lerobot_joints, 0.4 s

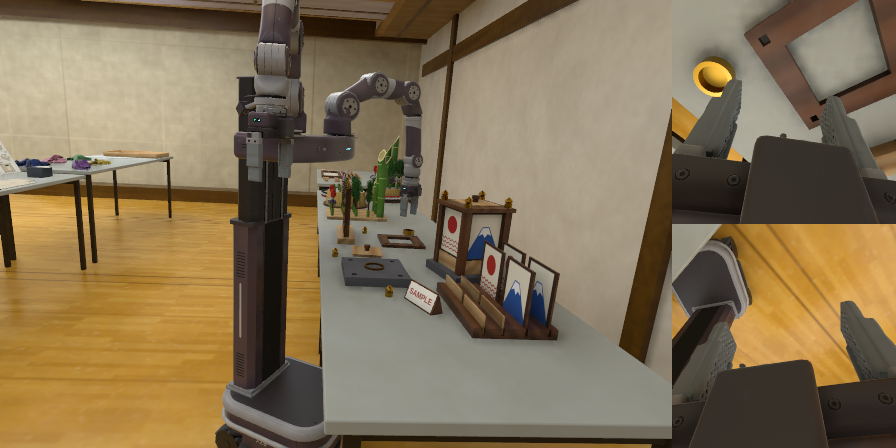R joints 60 13 33 99 0 36 -60, 239 -498 350, 0 0 -100, 0 -100 0, 94. L joints 57 57 25 91 -1 7 -70, 258 493 119, 0 0 -100, -24 -97 0, 71. Torso joints 890. Base. Camera 750 -1216 443, -43 88 -22, 89 45 5
{"right_j1.pos": 60.2, "right_j2.pos": 12.6, "right_j3.pos": 33.3, "right_j4.pos": 98.7, "right_j5.pos": 0.1, "right_j6.pos": 35.6, "right_j7.pos": -60.2, "right_grip.pos": 100, "left_j1.pos": 57.0, "left_j2.pos": 56.9, "left_j3.pos": 25.0, "left_j4.pos": 91.1, "left_j5.pos": -0.6, "left_j6.pos": 7.0, "left_j7.pos": -70.3, "left_grip.pos": 75, "t1.pos": 889.6, "forward.pos": 0.0, "left.pos": 0.0, "turn_left.pos": 0.0}

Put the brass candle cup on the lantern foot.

{"right_j1.pos": 60.2, "right_j2.pos": 12.5, "right_j3.pos": 33.3, "right_j4.pos": 98.7, "right_j5.pos": 0.0, "right_j6.pos": 35.5, "right_j7.pos": -60.1, "right_grip.pos": 100, "left_j1.pos": 66.7, "left_j2.pos": 72.4, "left_j3.pos": 18.2, "left_j4.pos": 72.6, "left_j5.pos": -0.9, "left_j6.pos": 16.3, "left_j7.pos": -82.7, "left_grip.pos": 75, "t1.pos": 889.6, "forward.pos": 0.0, "left.pos": 0.0, "turn_left.pos": 0.0}
